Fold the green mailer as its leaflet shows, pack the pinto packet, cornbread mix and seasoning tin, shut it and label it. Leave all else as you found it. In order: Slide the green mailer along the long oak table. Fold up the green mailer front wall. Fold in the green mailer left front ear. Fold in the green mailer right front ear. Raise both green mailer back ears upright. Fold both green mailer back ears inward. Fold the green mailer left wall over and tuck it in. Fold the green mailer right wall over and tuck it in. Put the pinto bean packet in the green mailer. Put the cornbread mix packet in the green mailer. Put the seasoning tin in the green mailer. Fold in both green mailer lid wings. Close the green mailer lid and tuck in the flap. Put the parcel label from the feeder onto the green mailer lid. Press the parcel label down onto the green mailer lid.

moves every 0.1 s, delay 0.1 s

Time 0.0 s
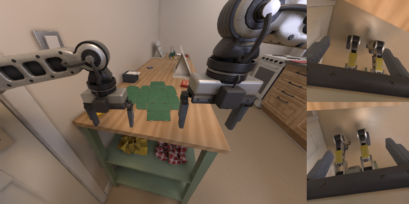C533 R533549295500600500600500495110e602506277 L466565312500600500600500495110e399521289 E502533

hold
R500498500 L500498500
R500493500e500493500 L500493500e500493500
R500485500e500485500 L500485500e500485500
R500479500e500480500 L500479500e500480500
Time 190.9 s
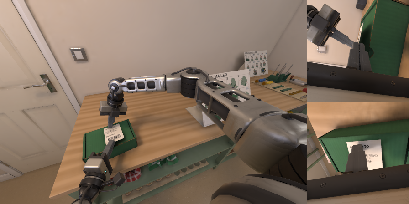C535 R446600335467593483582537542000e534538328 L456597313505507600499600493000e391565237 E471535

R500509500
hold
hold
hold
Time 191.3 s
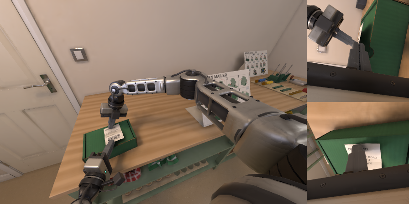C535 R446601335467593483582538542000e534539328 L456597314505507600499600493000e391565237 E471535

L501500499500500500512
hold
hold
hold
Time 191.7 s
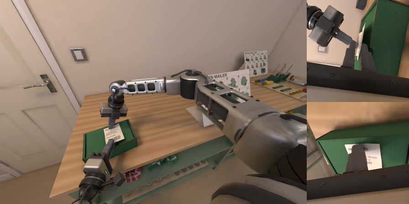C535 R446601335467593483582538542000e534539328 L456597313505507600499600493012e391565237 E471535

L499500496
L498499487
L498498478
L498498475
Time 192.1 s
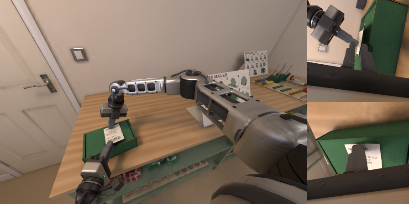C535 R446601335467593483582538542000e534539328 L456597306505507600499600493012e389565234 E471535

R500501500 L491496475500500500526e489495482
R500495500 L480492474e483486474
R503493495 L473488471501500500540
R507496486 L470486469501500500528e480482447
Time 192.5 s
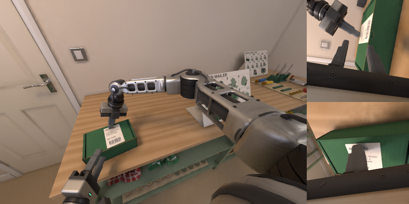C535 R446600334467593482582538542000e535538328 L448593295505507600499600493060e382561221 E471535

R508503486 L468486468500500500535e484481434
R504508493 L468486468e490477431
R501509498 L471487471500500500516
L477490477
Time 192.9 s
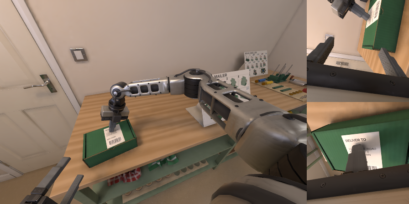C535 R448601330467593483582538542000e537538329 L434587282505507600500600493110e377551193 E471535

R500501500 L485494486
R500495500 L493498495
R503493495
R508496486
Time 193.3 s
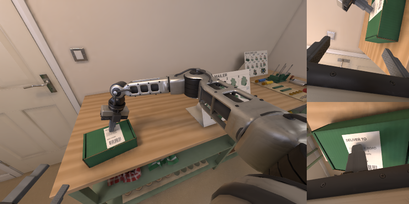C535 R449600329467593483582537542000e538538329 L431586278505507600500600493110e378546185 E471535

R508503484
R504508491
R501509498
hold
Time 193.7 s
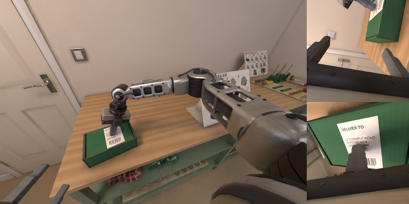C535 R451602325467593483582538542000e540538329 L430586278505507600500600493110e378547185 E471535

R500500501
R500494501e500494500
R503492495e503491501 L500500500e501501498
R507497485
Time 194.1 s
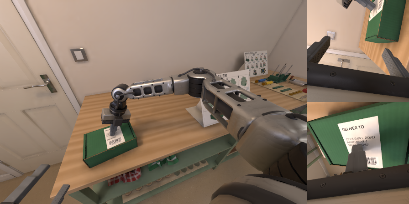C535 R452600323467593483582537542000e541536329 L430586278505507600500600493110e378547185 E471535

R508504484
R504508492
R501509498
R500505500500500500500
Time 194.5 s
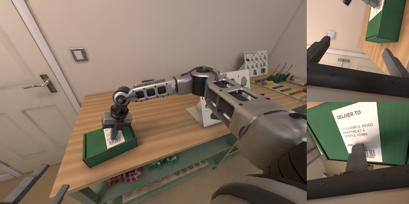C535 R454602320467593483582538542000e543537329 L430586278505507600500600493110e378547185 E471535

R500500500
R500494500
R502492495
R507496486
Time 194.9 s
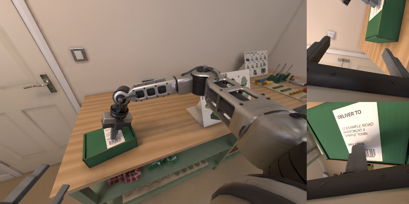C535 R454600319467593483583538542000e543536329 L431586278505507600500600493110e378547184 E471535

R508503486
R504509493
R501509498
R500505500
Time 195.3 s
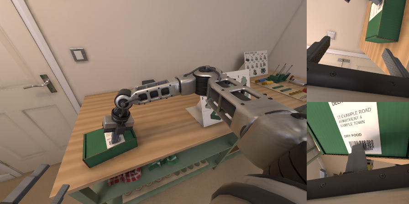C535 R456602315466593483582538542000e545536330 L430586278505507600500600493110e378547185 E471535

R500497500
R500486500
R500474500500500500510
R501467501500500500506
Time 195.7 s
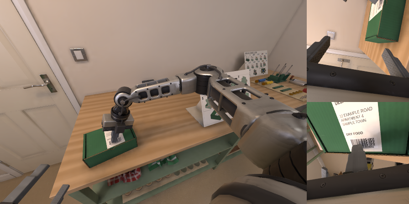C535 R456596315467593483583537542000e546534330 L430586278505507600500600493110e378547184 E471535

R504462502500500500540
R510458505500500500540e513479499
R513460507500500500540e515480498
R511467506500500500540e512485498
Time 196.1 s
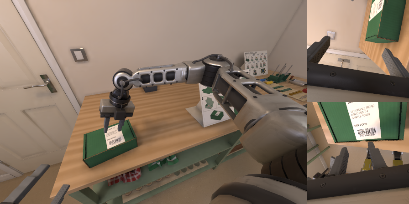C535 R460579317466593483583538542062e550526329 L430586278505507600500600493110e378547185 E471535

R507479504500500500540e507490498
R503491502500500500528e503495499
hold
hold
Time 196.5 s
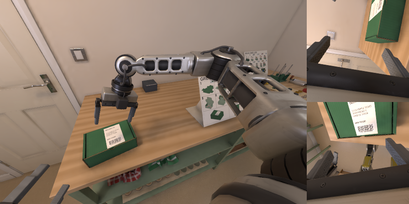C535 R462573318466593483583538542110e553523329 L431586278505507600500600493110e378547184 E471535

hold
hold
hold
R500500500
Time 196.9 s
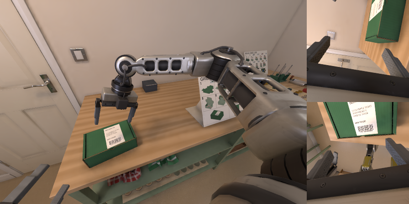C535 R462573318466593483583538542110e552523329 L430586278505507600500600493110e378547184 E471535

hold
hold
hold
hold
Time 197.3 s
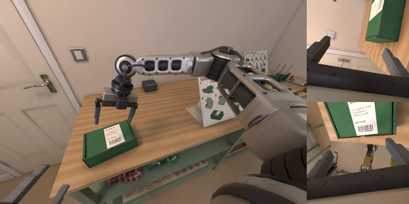C535 R462573318466593483583538542110e552523329 L430586278505507600500600493110e378547185 E471535

done
